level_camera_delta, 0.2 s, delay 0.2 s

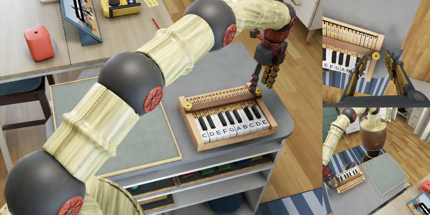R 343 928 927, -1 100 0, 82 1 57, 55. Base. Camera 1754, 0 75 66, 100 -1 0

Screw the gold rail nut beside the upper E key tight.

R455425466500498500545 B500500500
